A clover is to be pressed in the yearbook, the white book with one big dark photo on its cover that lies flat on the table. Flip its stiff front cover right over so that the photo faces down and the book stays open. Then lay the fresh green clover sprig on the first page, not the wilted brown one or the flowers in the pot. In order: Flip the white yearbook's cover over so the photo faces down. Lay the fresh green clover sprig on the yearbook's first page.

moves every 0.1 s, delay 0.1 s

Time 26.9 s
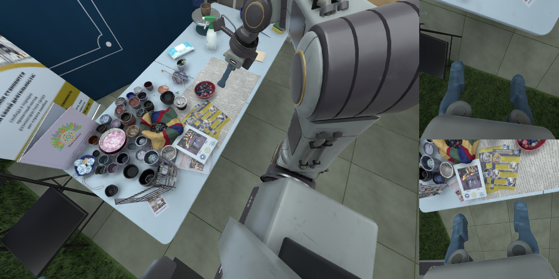C569 R513588337473596506545507589072e532525276 L401620192493597524587518454072e457537185

hold
B499498501
B497492502
B494484504
B490475507
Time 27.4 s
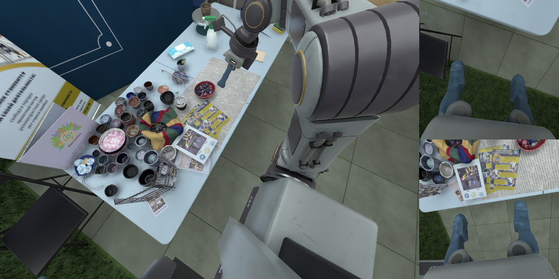C569 R514588337473596506545507589072e532525276 L401620192493597524587518455072e457537186

B487467509
B484459511
B482453513
B480447515
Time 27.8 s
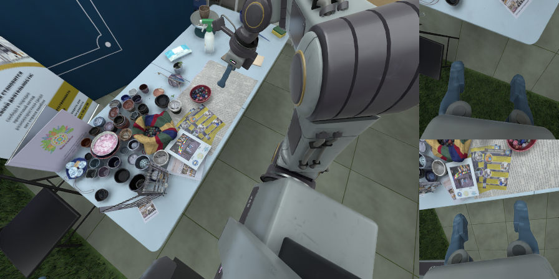C570 R512587337473596505544507589072e532524276 L402619191493597524588518456072e459536185

B479442516
B477438517
B476435518
B475433518
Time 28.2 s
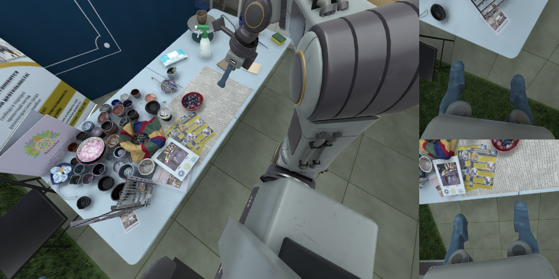C569 R516588338473596505544507590072e534525275 L406620191492597524588518456072e460537184

B474432519
B474432519
B475433518
B476435517
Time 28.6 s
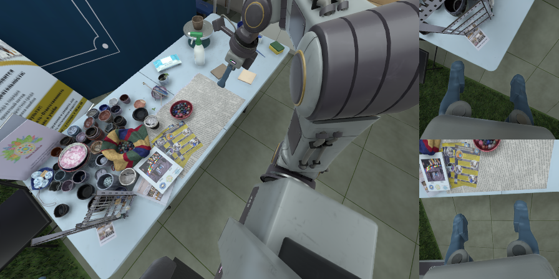C568 R515586340473596505544507590072e532523277 L405618193492597524588518456072e458535186

B477439517
B479443516
B480448514
B482454513
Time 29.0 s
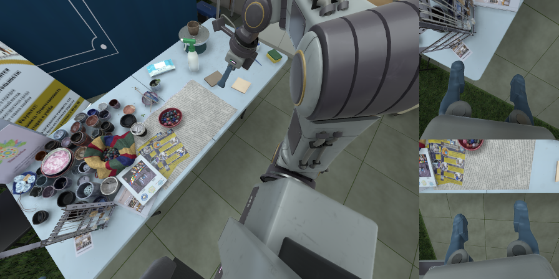C569 R512587341473596505544507589072e529524278 L401619195493597524588518456072e455536188

B485461511
B488469509
B491477506
B494485504
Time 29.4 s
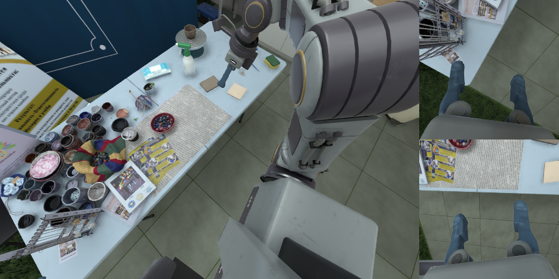C569 R513589336473596505544507590072e532527274 L403622190492597524588518456072e458539183

B497492502
hold
hold
hold
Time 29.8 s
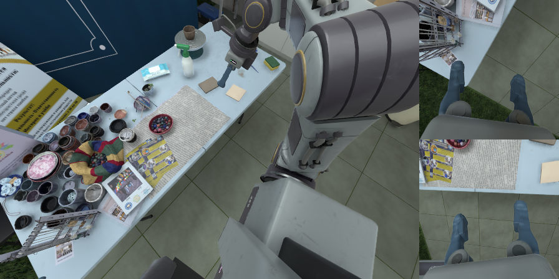C569 R513587338473596505545507589072e532524277 L401619192493597524588518455072e458536186

hold
hold
R494504498500499500500 L500504504501498499500
R487509495500497499494 L500508508502495497497
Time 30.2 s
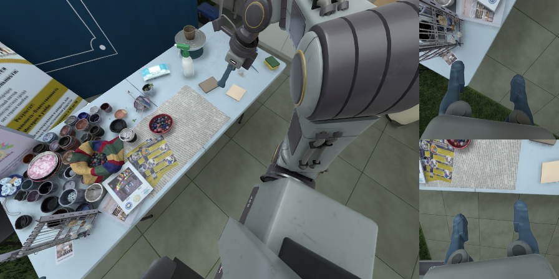C569 R513587338473596506545507589072e532524277 L401619192493597524588518455072e458536186

R476517491500494498500 L500514514504491495500
R468522488500492498488 L500519520505488494493
R460528485500490497500 L500524525506485493500
R454532482500489497487 L501528528507482491495
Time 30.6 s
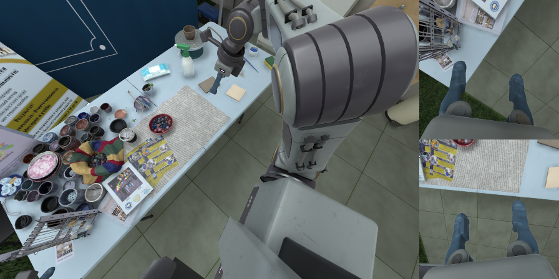C569 R504593335475597504538506592063e528526276 L401624198496596528593514466065e455538186

R451535479500488497500e476512497 L501528529508481491500
R451535476500488498494e485509498 L501528527508480491500
R453535473500489500500e494504501 L502527527508480491500
R454534470499490503494e499502505 L502527526507480490495
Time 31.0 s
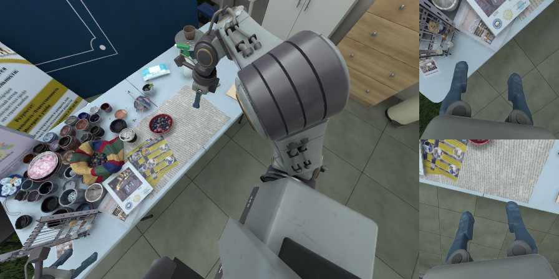C569 R488605328479598500525505597049e519530275 L401634207499593536599506489062e450544185

R455533466498491505500e500501509 L502526526507480491500
R457533463497492506494e500502512 L502526524507479491497
R458532461497493507500e498503515 L502525523507479491500
R459533460497493507493e495506517 L502525522507479491497
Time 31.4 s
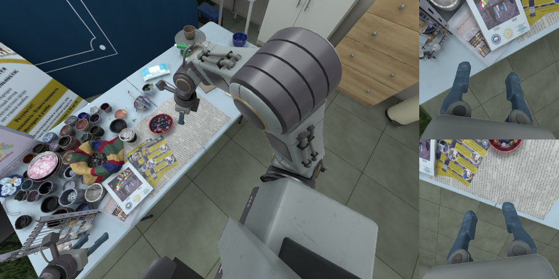C569 R472617316475597495515509599039e518531278 L402644216500590543599494513055e445550185

R460533460496495508500e491510518 L501524521507480491500
R461533459496497508493e488514519 L500524521507480491500
R462533458495500509500e485517518 L500523519506479491500
R463533458495502510493e484520520 L500523518506479491495
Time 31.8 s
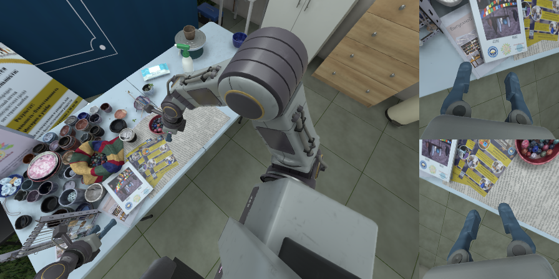C569 R458629302467594489508514599028e515534284 L403652224499587550592481535052e441557184

R463534458495503510500e482525523 L500522517506479491500
R464534458495504510492e481530525 L499522516506480492500
R464536459495506510500e478537523 L499520515505481492500
R464537461495508509491e476543519 L499518513504483493500
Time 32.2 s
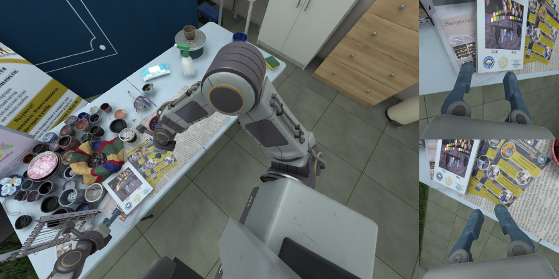C569 R446641287457589485509521597015e509543291 L402660230495583555577469555047e437564184

R464540465495512508500e474551517 L500514510503486494500
R465541468495515506495e475559516 L499510507503490496497
R468540473495517505500e478562512 L499506504
R472537477496516503495e483558505
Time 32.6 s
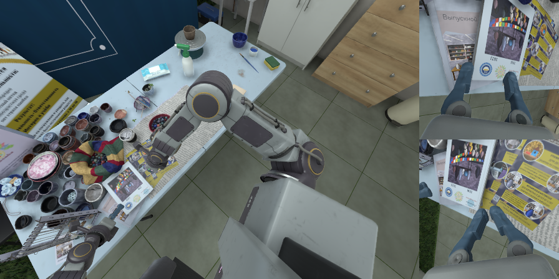C569 R433655275448584486520528594003e500560297 L402665233491582557565461565047e436569184

R479530483497514502500e487547498
R484522488498510502500e491536496
R491512494
R496505498500503501500
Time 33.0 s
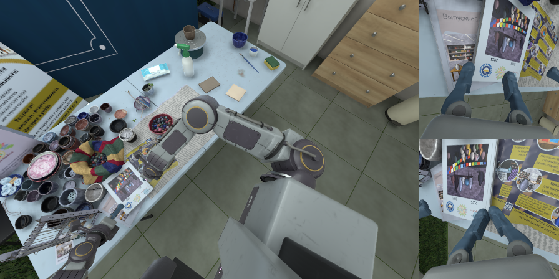C569 R427664269444583491533532589000e495577297 L402665233491581558565461565044e436570184

hold
R499500500
hold
hold
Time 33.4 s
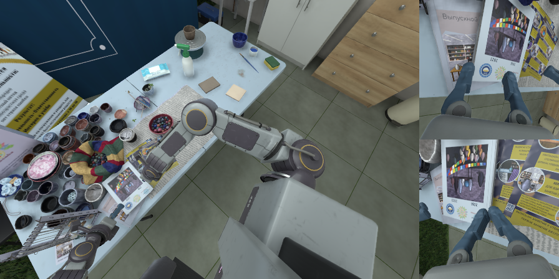C569 R426666269444582492535532588000e494579297 L402665233491581558565461565044e436570184

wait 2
R500503500 L500502501e499502496
R499507499e500509502 L500505502e498505494
R499512499e500517503 L499509502e497510496
R498516498500500501500e501522504 L499512503e497513499
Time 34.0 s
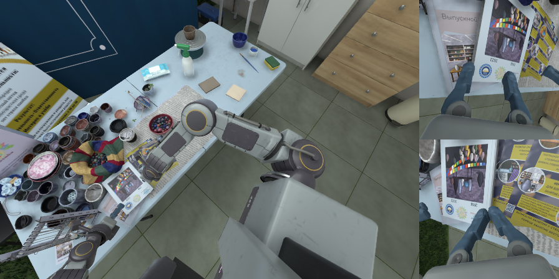C569 R425666268443582492535532588000e494580297 L402666234491581558565461565044e435571183

R497521498e501526502 L498516504e497516500
R497524498e500529499 L498518505
R497525498500501501500e502529499 L498519505
R497524497e502529498 L499519506e498518500
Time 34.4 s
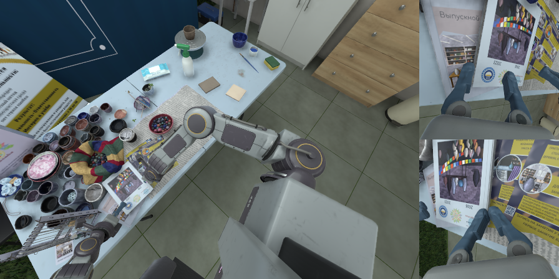C569 R424672268443582492535533588000e494589297 L401670235491581558565461565044e434576183

R497517496e502523497 L501513506e499514499
R496509495e501515496 L503507506e500508499
L505502507
L506500508
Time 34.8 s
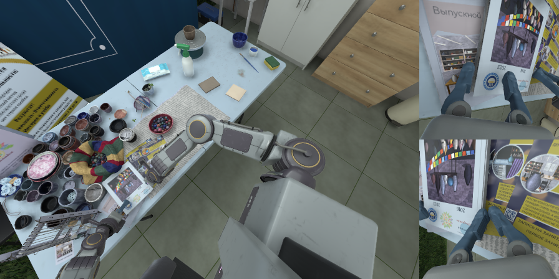C569 R423680267443582493535533588000e495597296 L401676237491581558565461565044e434581183

L505499506
R500500499 L504497504
L503493503502500499500
L503489503503500497500
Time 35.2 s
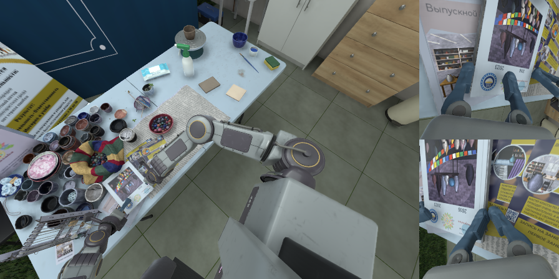C569 R423680267442581493535532588000e495598296 L403676239491582557565461566045e434581184

L503485504505500495500
L503483504506501494500
L504482504507501493500
L504482504507501494500
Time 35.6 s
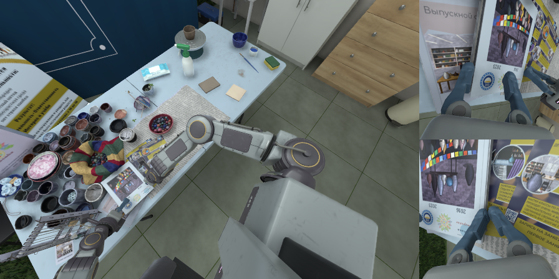C569 R423680267443582493535532588000e495598296 L403672239493580560563457565045e434578181

L503487504505500495500
hold
hold
hold
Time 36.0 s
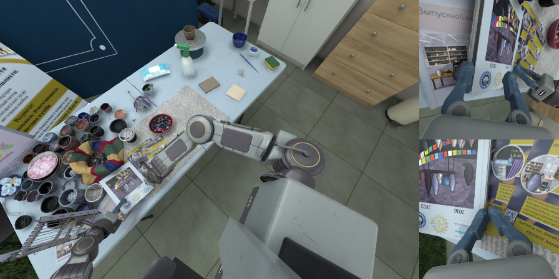C569 R423680267443582493535532588000e495598296 L403667240498576565560449562045e433577179

hold
L502495502506500496500
L502490502511499493500
L502486502515498490500
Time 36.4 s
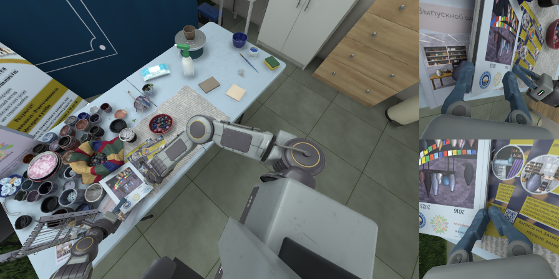C569 R423680267443582493535532588000e495598296 L403666240499575566560448561045e433577178

L501484501516498489500
L500485500517497489500
L500487499515497491500e500518476
L501493500509496496500
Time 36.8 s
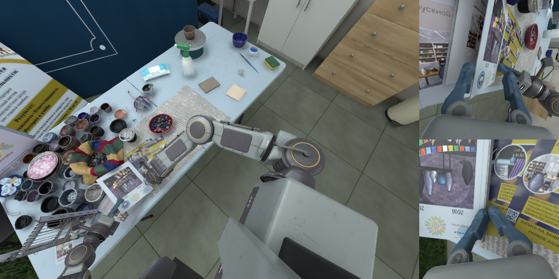C569 R423679266442581493535533588000e495598296 L404661240505562578551431551044e433582171

L502499502502497502500
L504504505497498506500
L505506506494500507500
L505507505494500506500
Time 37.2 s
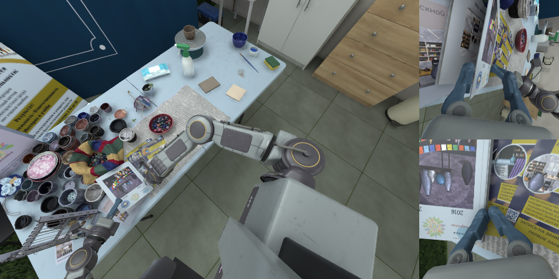C569 R423679266442581493535533588000e495598296 L405660241503557582548427549044e433583167

L505506505
L504506504498500502500
L503505503
hold
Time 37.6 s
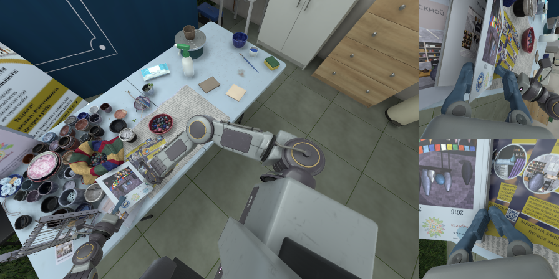C569 R423679266442581493535533588000e495598296 L406662243499561579552433553044e433582170

hold
hold
hold
hold
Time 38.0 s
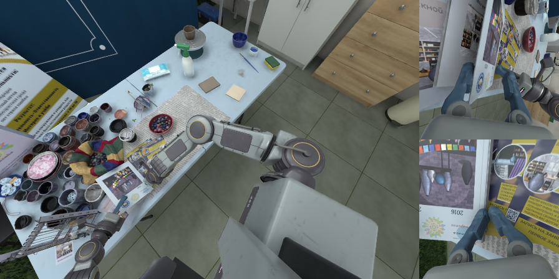C569 R423679266442581493535533588000e495598296 L407663243499562579552433553044e433582171

hold
hold
hold
L502496501499500501500
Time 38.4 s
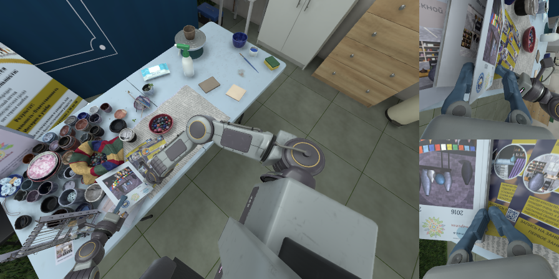C569 R423679266442581493535533588000e495598296 L407663243499562579552433553044e433582171

L504493503498500502500
L508487507497500503500
L511484509495500504500
L515480511493500506500
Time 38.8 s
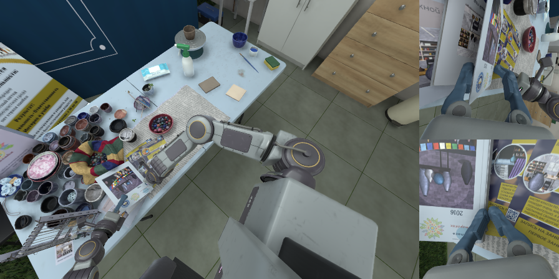C569 R423679266442581493535533588000e495598296 L408661244498563578554435554044e433579171

R500500500 L519479512491501509490
R504495502501498500500e503498507 L520482512489502512500
R509489506503496500500e508494517 L520487510487503515482
R516480513505493501500 L519491510486502518500
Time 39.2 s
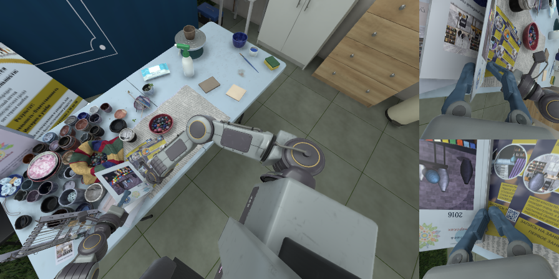C569 R423679266442581492534533588000e495597297 L414654248492570571560446559037e435568175

R523473519507491501500 L518493511487501519492
R531469526508492500500 L519494515490501520500
R537470533508495499510 L520494518492501521500
R540477541506502498507 L521496520493501522500
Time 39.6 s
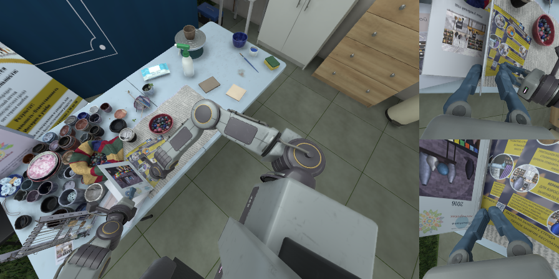C569 R430671272442581493526526593000e500590307 L420651252477576561570470564021e440558185

R542484546505508497509 L520498520493502522500
R543489549504513496500 L518500520494504521500e515502536
R543491550504515495500 L515501519495507519500e508509527
R542492550503516496500 L513503518495511517500e502513517
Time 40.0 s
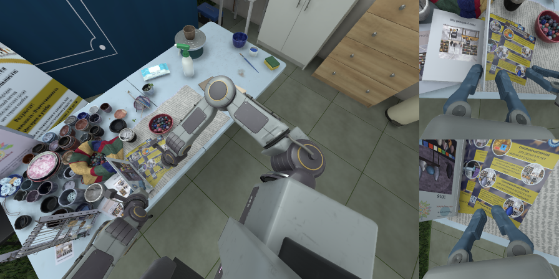C569 R445664286444583502532519593008e510582318 L427650259459573555577495564021e447555199

R542493550503516496505 L511505517495514516500e500514513
R543493550503515496500 L510506516494516515500e502512513
R543492550504515495504 L510506516494516515503
R543492551504516495500 L510507516494517515500
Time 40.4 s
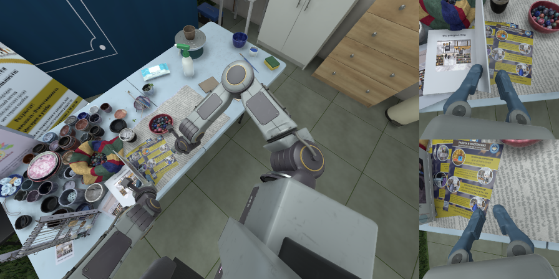C569 R459661303450585515549514586013e522578327 L431651265453567558585515551021e447560205

R543493551504516495503 L510508516494517515506
R544493551504516496500 L511509515494516515500
R544493550504516496503 L511510515494516514504e509510516
R544492550504516496500 L511512515494516514500e505514513
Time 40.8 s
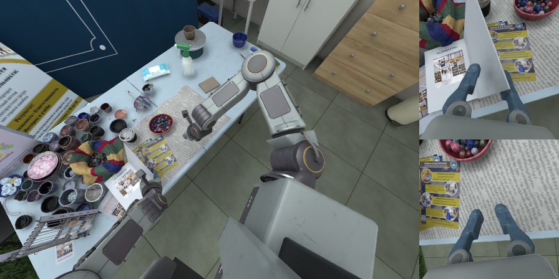C569 R474658321458587527564508576019e536575332 L434654270454563562589534532028e451563212

R544492550503516495503 L511514514493516515503e501518510
R544492550503516495500 L510515514493516516500e501520510
R544493550504516496500 L511516514493515516500e502521510
R545493550504516496500 L511519513493515515500e503522510
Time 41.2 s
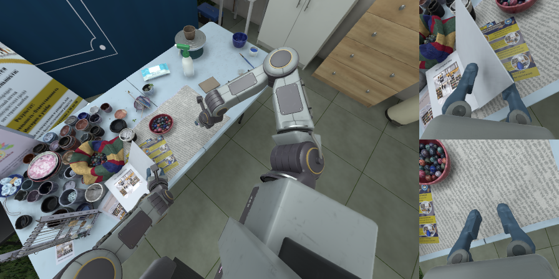C569 R489655338468587537577502563025e552575334 L438659276455560566585551511034e452569216

R545492549504516496506 L511522511494515515500e504523510
R545492549504516495500 L511525509494515515500e504527510
R544492549504515496504 L511526507494515516500e506528511
R541493546504514496500 L513527502494513515500e504529508
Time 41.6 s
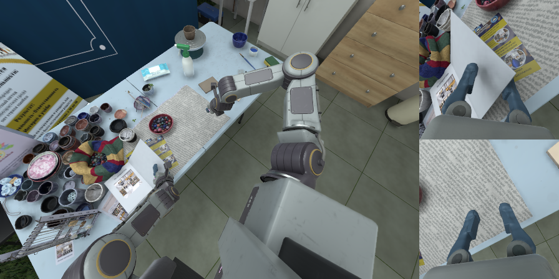C569 R504652355479587545588496548031e566578333 L442666280456557569574566492034e453577220

R537494541503513496500 L515525497496510513500e502527505
R529495532502511497500 L517518489497506508500e497520498
R521496523502508498500 L518508483
R512498513 L519493476
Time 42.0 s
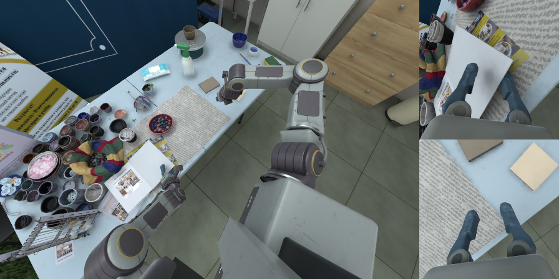C569 R515650368489586550593491536033e573582332 L446674280457555572562576480034e454586221

R506499506 L520481471
R502500502501501499500 L518472469500499498500
L515468470501497497500
L507470476501493492500
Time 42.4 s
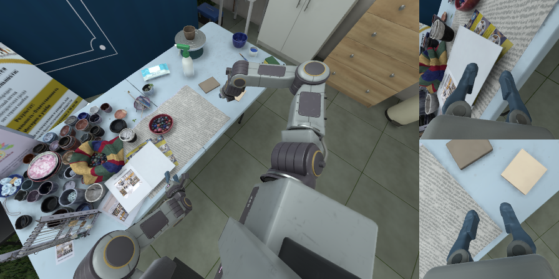C569 R520650372492585552595490531033e574583331 L454670270457555572561576478034e451583218

L498474481502489488500
L491478486502486484500
L488479487502484483500
L488479487502484483500
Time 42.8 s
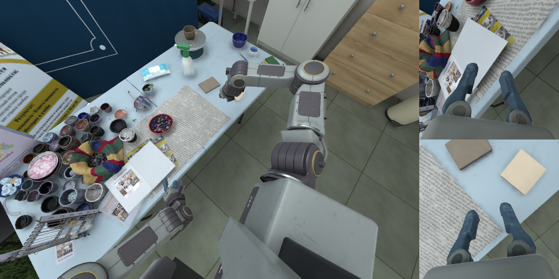C569 R520650372493585552595489530033e574583331 L455661262456559568571569486034e441581205

L488479486502484483500
L488479486502484484500
L487480487501484484500
L488481488501485485500
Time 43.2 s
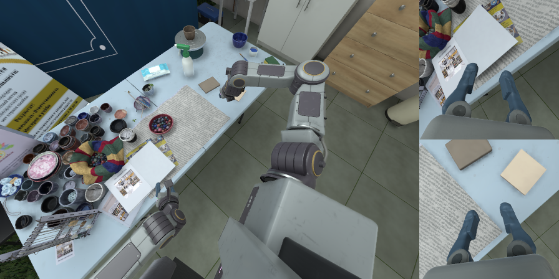C569 R520650372493585552595489530033e574583331 L451654258457567561585552502034e436583192

L490484489501487486500
L493487492501490489500
L495491494501492492500
L497494497
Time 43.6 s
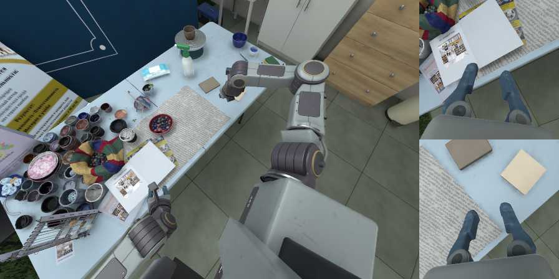C569 R520650372493585552595489530033e574583331 L447648254460573555591537517034e434579186

hold
hold
hold
hold
B503500506
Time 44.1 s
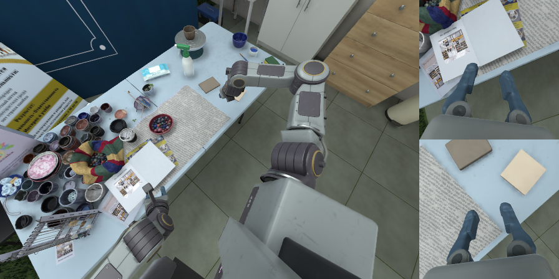C569 R520650372493585552595489530033e574583331 L446646253460574554592534521034e434578185

B507498517
B512496531
B517494543
B521493554
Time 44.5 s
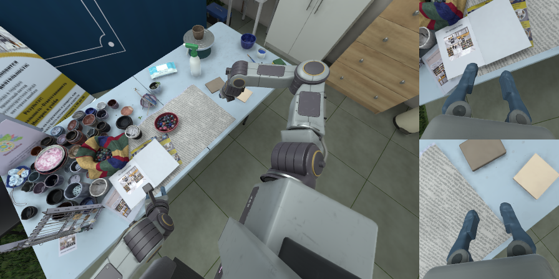C570 R520650371492585552594489532033e577583330 L448647251460574554592534522034e437578184

B525493563
B528492570
B530492575
B531491578
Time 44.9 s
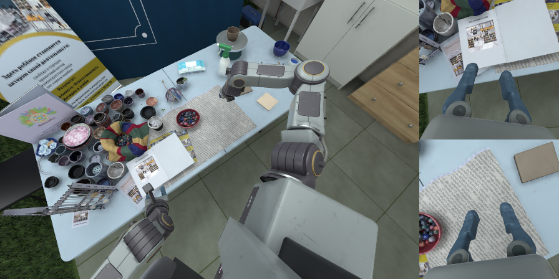C569 R520650372493585552595489530033e574583331 L447646252460574554592534521034e434578185

B532491580
B531491579
B530492575
B527493569
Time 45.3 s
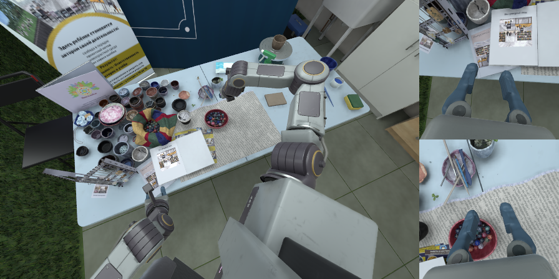C569 R510651374492585552594489533033e570583332 L441647253459574553591534524034e431579186

B524493561
B521494552
B516495541
B511496529
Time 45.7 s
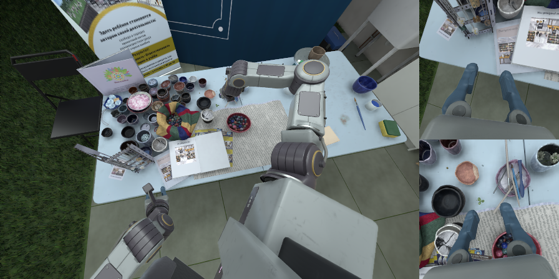C568 R522650373494585552595489529033e575583331 L447646254461574555592534520034e434578187

R501500499 B506498516
hold
hold
hold
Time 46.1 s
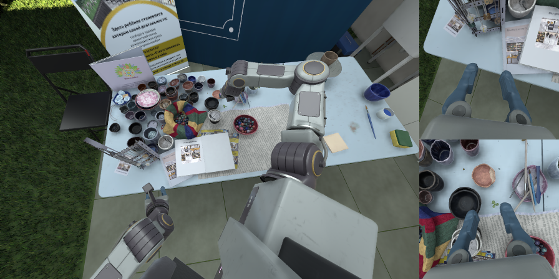C569 R516651375493585552595489530033e570584334 L442648256461574554592534521034e430580188

hold
hold
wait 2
R500502501498502500500
R501504502496503500500
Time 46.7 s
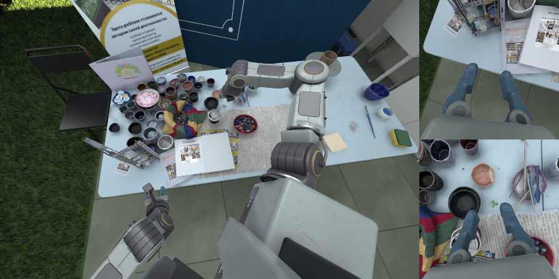C569 R516651375493585552595489530033e570584334 L442648256461574554592534521034e430580189

R501507503492506501500
R502510503489508501500
R503512504486510501500
R503514505484512501500
